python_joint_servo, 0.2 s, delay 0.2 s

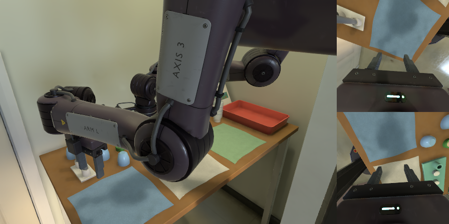R joints 21 -6 -37 66 -60 -82 24, 415 61 154, 1 0 -100, 95 -30 1, 63. L joints 5 2 13 85 -66 -89 -24, 441 248 156, 0 0 -100, -97 -23 0, 62. Torso joints 945. Base. Camera -71 437 556, 65 -63 -41, -70 -72 -1
right.servo_j([0.358, -0.109, -0.650, 1.155, -1.041, -1.425, 0.415])
right.gripper.move(0.063)
left.servo_j([0.086, 0.037, 0.231, 1.475, -1.153, -1.551, -0.418])
left.gripper.move(0.062)
torso.move(0.945)
base.move(0.000, 0.000, 0.000)

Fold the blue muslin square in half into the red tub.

right.servo_j([0.467, -0.129, -0.755, 1.044, -1.137, -1.326, 0.506])
right.gripper.move(0.060)
left.servo_j([0.086, 0.050, 0.246, 1.469, -1.220, -1.541, -0.487])
left.gripper.move(0.059)
